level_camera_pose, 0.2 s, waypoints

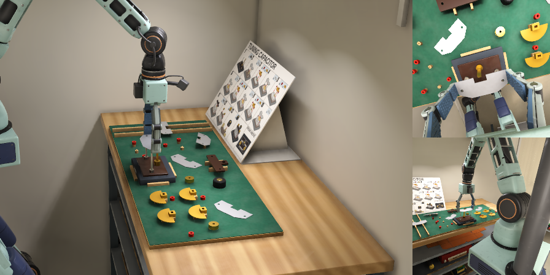R -126 740 1753, -2 100 -1, 25 -1 -97, 105. Base. Camera 851, 1 38 92, 100 -3 0
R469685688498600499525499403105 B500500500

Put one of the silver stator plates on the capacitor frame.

R469686688498600499525499403101
